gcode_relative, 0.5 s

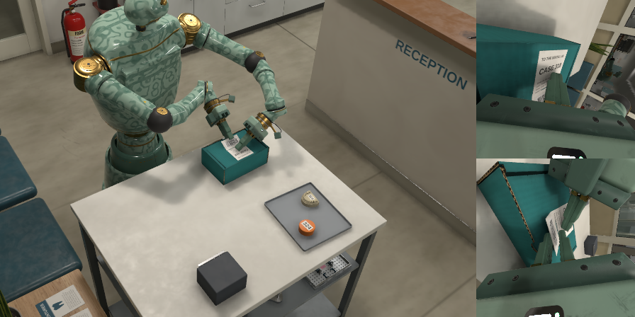R 495 81 106, 82 -14 -56, 55 -9 83, 14. L 555 72 98, -13 -82 -55, -9 -54 83, 0. Base. Camera 1510 -1069 1466, -46 55 -69, 73 68 5

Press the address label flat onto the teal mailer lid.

T1 G91 G1 X-19.5 Y2.8 Z1.9 A0.0 B0.0 C0.0 S14.0
T2 G91 G1 X-0.1 Y0.0 Z-1.1
